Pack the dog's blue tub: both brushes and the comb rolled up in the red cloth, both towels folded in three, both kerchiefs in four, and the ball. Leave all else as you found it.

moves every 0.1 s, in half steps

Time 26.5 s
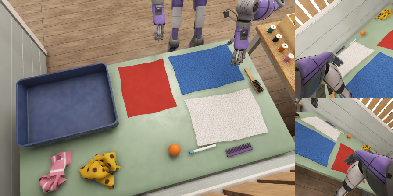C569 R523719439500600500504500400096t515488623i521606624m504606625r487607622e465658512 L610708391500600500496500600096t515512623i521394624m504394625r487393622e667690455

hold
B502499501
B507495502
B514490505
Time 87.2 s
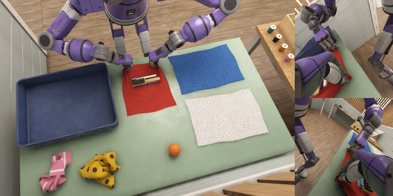C569 R474751401502600500597497523000t516538625i522550626m506547626r487547622e380710414 L517756410500600500597500523000t514461626i520449626m503450626r488453622e604682443

L500506500t506461479
Li498523489
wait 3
Lt506461480i496523488
hold
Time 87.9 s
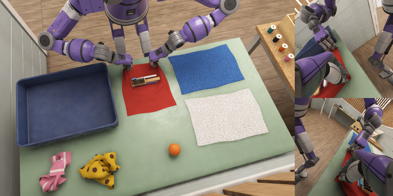C569 R474751400502600501597497523000t516538625i522550626m506547626r487547622e380710414 L517756409500600500597500523000t514461625i522450626m502451625r488453622e604683443

Lm503511494
hold
hold
hold
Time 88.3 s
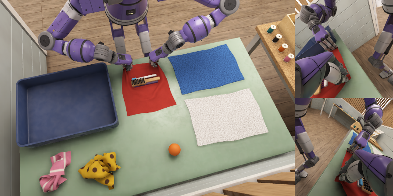C569 R474751400502600501597497523000t516538625i522550626m506547626r487547622e380710414 L517756409500600500597500523000t515460625i523449626m506451626r488453622e604683443

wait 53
L501502502
R501498494 L503490498
R503494491 L504476495
R504488488 L503468491
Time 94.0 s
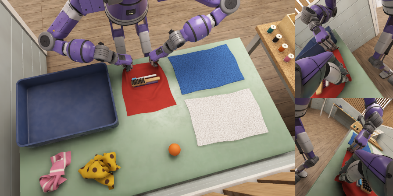C569 R475751399502600501597498523000t516538625i522550626m506547626r487547622e381710413 L517754409500600500597500523000t515460625i523449626m506450626r488453622e604681443

R504484485504500502500 L505468487504500499500
R504482481511500505500 L507470481511500502500
R503478476514500507500 L506474477515500504500
R505476472519500507500 L508474473521500505500
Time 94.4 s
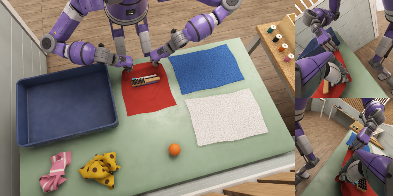C569 R475747396499600507597499523000t516538625i522550626m506547626r487547622e385711408 L518747405499600507597500523000t515460625i523449626m506450626r488453622e604677441

R507478471522500507500 L508476473522500504500
R508478468522500507500 L508478468522500504500
R508482468521500505500 L509482467521500505500
R506484467521500505500 L508486466521500505500
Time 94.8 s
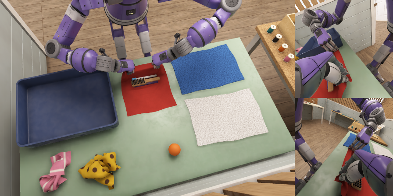C569 R477742390495597523597500523000t516538625i522550626m506548626r487547622e392712401 L520742399495597523597500523000t515460625i523449626m506450626r488453622e602676436

R508488466521500505500 L508488466521500505500e482500466
R509492463521500505500 L510492464522500504500e482500466
R509496463521500505500 L510498462522500504500e479508466
R509502463521500505500 L509504463521500505500e476514465
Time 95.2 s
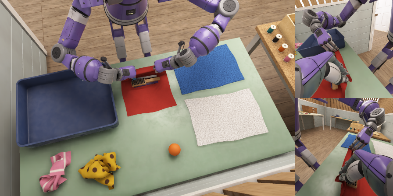C569 R478740382491592539597500523000t516538625i522550626m506547626r487547622e400712394 L522740392491592539597500523000t515460625i523449626m506450626r488453622e598677428

R509506463519500507500 L509506463521500505500
R508508466519500507500 L508508466519500504500
R509510467518500505500 L508510468517500503500
R505506479 L505508479511500502500
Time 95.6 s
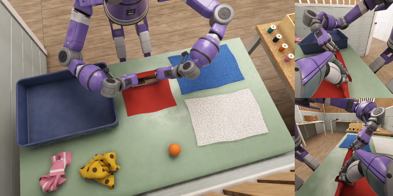C569 R480741375488585552597500523000t516538625i522550626m506547626r487547622e409712389 L523741385488585552597500522000t515460625i523449626m506450626r488453622e592681421

R500502493503500501500
hold
hold
hold
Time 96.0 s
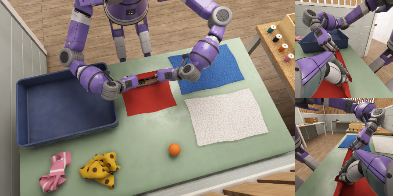C569 R480741374488584553597500523000t516538625i522550626m506547626r487547622e410712389 L523742384488584553597500522000t515460625i523449626m506450626r488453622e591682420

hold
hold
R500500500 L502500499
hold
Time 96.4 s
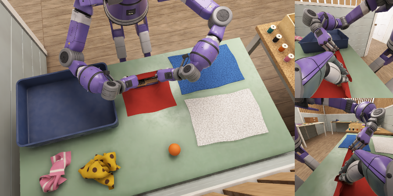C569 R480741374488584553597500523000t516538625i522550626m506547626r487547622e409712389 L524742384488584553597500523000t515460625i523449626m506450626r488453622e591682420

L502502499
hold
L501500502
hold
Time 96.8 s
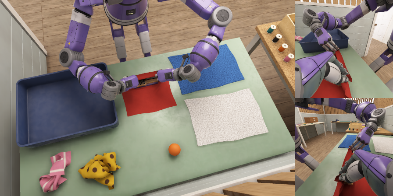C569 R480741374488584553597500523000t516538625i522550626m506548626r487547622e410712389 L524742384488584553597500522000t515460625i523449626m506450626r488453622e591682420

hold
hold
hold
hold
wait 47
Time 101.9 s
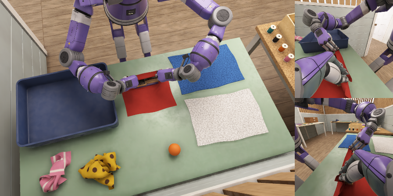C569 R480741374488584553597500523000t516538625i522550626m506548626r487547622e410712389 L524742384488584553597500523000t515460625i523449626m506450626r488453622e591682420

hold
hold
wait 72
R503502493512500504500 L503504491514500503500
R503504486527500508500 L505506482528500505500
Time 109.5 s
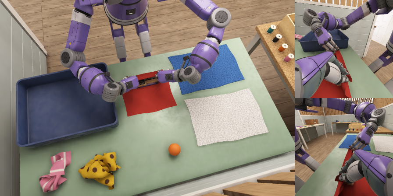C569 R481741374486580558597500523000t515538625i522550626m506548626r487547622e411712388 L524742383487580559597500523000t515460625i523449626m506450626r488453622e590683419

R503506483533500509500 L505508479532500508500
R503508483532500508500 L505508479532500508500
R503508486532500508500 L505510482532500508500
R503510486532498508500e546488479 L504512481532500508500
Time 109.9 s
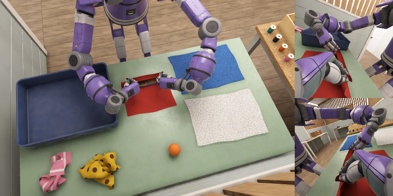C569 R481742371482562577597500523000t515539625i522550626m506548626r487547622e421712385 L525744379482562576597500523000t515460625i523449626m506450626r488453622e580689411

R502510484532498508500e546480476 L507516481533500506500
R502510484530500509500e549480479 L506516484531500506500
R502506492516500506500 L503508491518500505500
R501502497504500502500 L502502499506500501500
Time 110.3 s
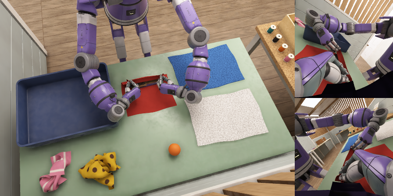C569 R481743369480547586597500523000t515539625i522550626m506548626r487547622e430709380 L526745377479547586597501523000t515460625i523449626m506450626r488453622e567696405

R498500501
hold
hold
Rm499488493
Ri496479489 Lt504463481i496524488
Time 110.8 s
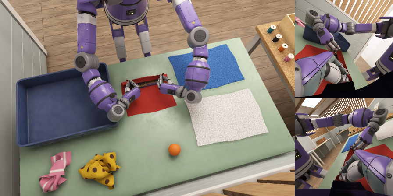C569 R481743369480547586597500523000t515539625i522550626m506548626r487547622e430709380 L526745377480547586597500523000t515460625i523449626m506450626r488453622e567696405

Rt503526488i497488494m499496496r500506501 Lt503474488i497515493m499506495r499494501
Rt501503497i499505499m499511499r500511501 Lt501498497i499496499m498491499r499489500
Rt501485499i500517500m500518500r500519501 Lt500515499i499484500m498482499r500477501
Rt502481500i501519500m500515499r500519500 Lt500519499i499480500m499482499r500483500
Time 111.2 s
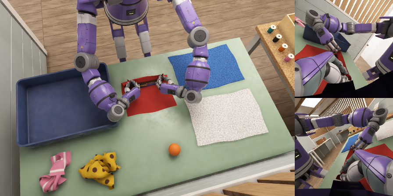C569 R481743369480547586597500523003t515539623i521557625m504558625r487558623e430709380 L526745377480547586597500523004t515461623i521443626m504441625r487440622e567696405

Rt501482501i500515500m500513500r500511499 Lt500518501i499485499m500488500
Rt500493500i500505499m500506500r500505499 Lt500507500i500495499m500496500r500497499
Rt500499501 Li500501500
Ri500499500 Lt500499500
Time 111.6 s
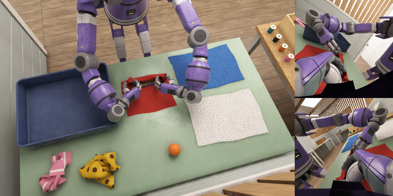C569 R481743369480547586597500523032t515523624i521571625m504570625r487570622e430709380 L526745377480547586597500523033t515477624i521429625m504430625r487430622e567696405

Li500501500
hold
hold
hold
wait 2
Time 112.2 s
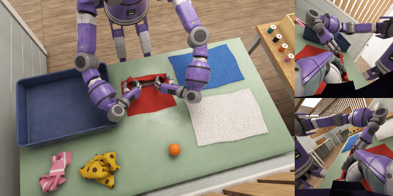C569 R481743369480547586597500523032t515523625i521570625m504570625r487570622e430709380 L526745377480547586597500523032t515476624i521430625m504430625r487430622e567696405

R503498486488500496500t500495499i500505500m500506500r500505500 L505498489488500496500t500506500i500493500m500494500r500493500
R503494472477500494500t500493499i500507500m500508500r500507500 L510494479474500494500t500507500m500493500
R500492468471500493500r500506500 L510492476469500494500
R501494473468500492500 L510494479471500493500i500498500r500498500
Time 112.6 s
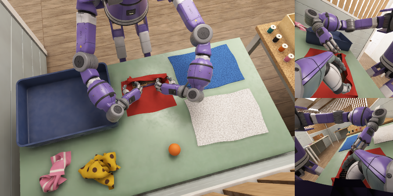C569 R482743364481560578597500523044t515517624i521577625m504577625r487577622e429706379 L527745373482560578597500523044t515482624i521424625m504423625r487423622e571692406

R502492474468500492500 L510492479470500491500
R502490474470500491500 L509492482468500492500
R502492477470500491500 L509490482469500494500
R503492479469500494500 L508490483471500493500
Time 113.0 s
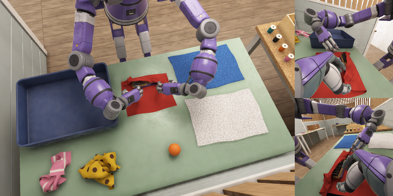C569 R482742358485577562597500523046t515517624i521577625m504578625r487577622e424704379 L529744368486577562597500523045t515483624i521423625m504423625r487422622e577687409

R501492480469500494500 L506490484471500493500
R502492482471500493500 L507492486469500494500
R502492484471502493500e467492505 L507490488469500494500
R502492484470500491500e466490506 L507488488468500492500
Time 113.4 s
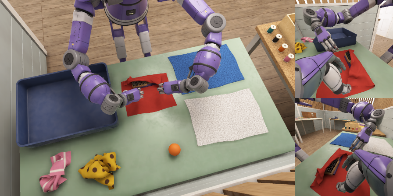C569 R483741353489590543597501523046t515517624i521577625m504578625r487577622e418702379 L531742364490590543597500523045t515483624i521423625m504423625r487422622e584683413

R499492488470500491500 L505490489471500493500
R500492490473500492500 L503492491472500495500
R501494494482500495500 L501494494482500495500
R501498497
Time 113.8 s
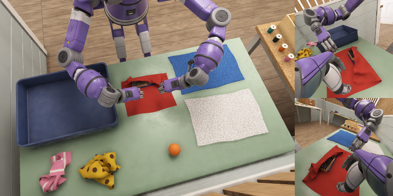C569 R483739350494597525597500523046t515517624i521577625m504578625r487577622e412702381 L532741362495597525597500523045t515483624i521423625m504423625r487422622e588680417

hold
hold
hold
R493496536486500497500t500503500i500498500m500498500r500497500
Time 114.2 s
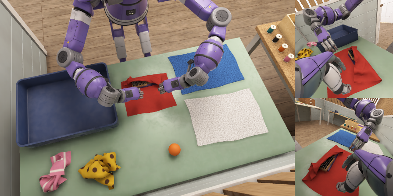C569 R483739350494597525597500523046t515517624i521577625m504578625r487577622e412702381 L532741362495597525597499523045t515483624i521423625m504423625r487422622e588680417

R485494571474500494500t500505500i500495500m500495500r500495500
R479494584468500492500r500495500 L499498503498500501500
R483496582468500492500t500504500i500496500m500496500
R489502573470500491500t500507499i500496499 L502500499
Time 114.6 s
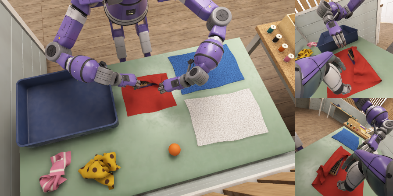C569 R480738366499600502597501523036t516521624i521572625m504573625r487572622e395703391 L532740362494597525597500523045t515483624i521423625m504423625r487422622e589680417

R492508566470500491500t499500500i500499500
R492516563467500491500t500506500i500496500m500498500
R492524559468498492500t501516496i500490498m500494498
R494530548474498494500t500502500i500499500m500499500
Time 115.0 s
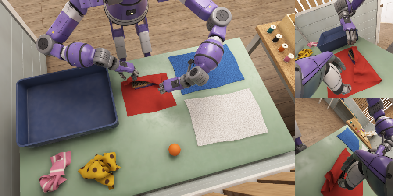C569 R478742378505597478597501523022t516530623i521566624m504569624r487572622e384703402 L532740362494597525597500523045t515483624i521423625m504423625r487422622e589680417

R497536536478500493500t499493501i500505501m500502501
R500536522484500494500
R498532511489498498500t500494501
R499532506492500498500
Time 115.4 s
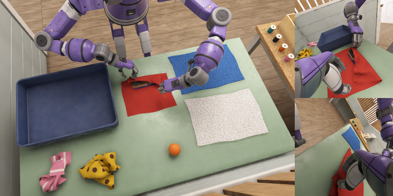C569 R478749383508593465597500523032t515524624i521571625m504571625r487572622e380704409 L532740362494597525597500523045t515483624i521423625m504423625r487422622e589680417

R499532503
R501518502
R500506500
hold
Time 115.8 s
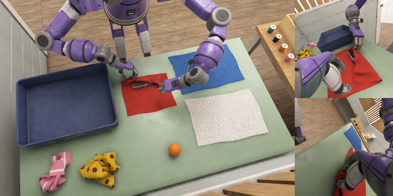C569 R478753384509593464597500523033t515523624i521571625m504571625r487572622e379706411 L532740362494597525597500523045t515483624i521423625m504423625r487422622e589680417

hold
hold
R498504501
R498508504
R498510504
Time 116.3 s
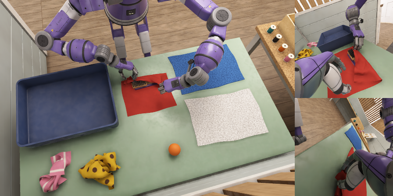C569 R478754384509593464597500523033t515523624i521571625m504571625r487572622e379706411 L532740362494597525597500523045t515483624i521423625m504423625r487422622e589680417

R498508504
hold
hold
R500504500r501500500
hold
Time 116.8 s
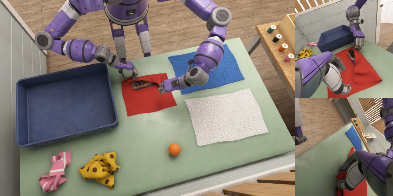C569 R478755384509593463597500523033t515523624i521571625m504571625r487572622e379706412 L532740362494597525597500523045t515483624i521423625m504423625r487422622e589680417

Rt500503500i500497500m500497500r501497500
Rt500505500i500495500m500495500r500495500
Ri500495500m500495500
Rt500504500i500495500m500495500r500496500
